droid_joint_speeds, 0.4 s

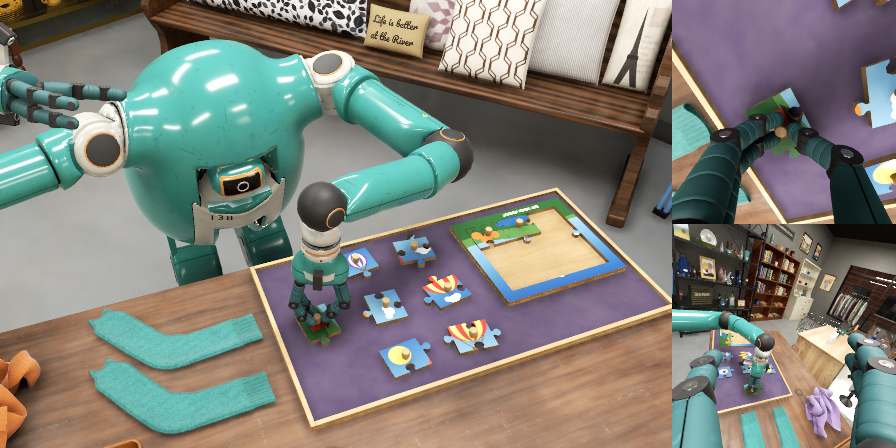R joints 44 88 51 119 -53 63 -107, 368 -234 439, 53 84 -12, 81 -46 36, 126, tips 0 -75 146, 12 74 147, -12 74 147. L joints 109 41 -61 95 -89 99 137, 495 18 35, -2 -5 -100, 51 86 -5, 3, tips 0 11 146, 12 -8 147, -12 -11 147. Torso joints 378. Base. Camera 1187 -259 873, -69 31 -65, 42 91 -2

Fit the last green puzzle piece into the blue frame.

[0.00, 0.00, 0.00, 0.00, 0.00, 0.00, 0.00, 0.00, 0.000, 0.000, 0.000, 0.000, 0.000, 0.000, 0.000, 0.000, 0.000, 0.04, 0.02, 0.02, 0.03, 0.01, 0.02, 0.00, 1.00, 0.000, -0.016, -0.004, 0.000, -0.005, -0.002, 0.000, 0.014, -0.003, 0.000, 0.000, 0.000, 0.000]
